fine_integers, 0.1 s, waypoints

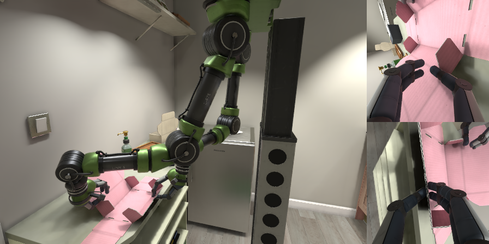R 351 206 33, 70 37 -62, 67 -1 75, 0, tips 0 -8 144, 12 7 146, -12 7 146. L 516 343 84, 7 -81 -58, 13 59 -80, 11, tips 0 13 144, 12 -15 147, -12 -15 146. Base. Camera -12 924 540, 31 -92 -23, -95 -31 0
35142,20626,3287,16607,19543,11586,0,0,-765,14447,1152,651,14596,-1151,702,14645,51607,34323,8422,1240,26865,-13687,1066,0,1270,14401,1152,-1520,14690,-1152,-1492,14646,0,0,0

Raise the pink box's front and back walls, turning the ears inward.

35251,20714,3294,16622,19537,11578,0,0,681,13736,1151,-598,14033,-1152,-678,13977,48409,33981,7838,969,26899,-13669,1455,0,1617,14523,1151,-1527,14682,-1151,-1525,14657,24,11,-1
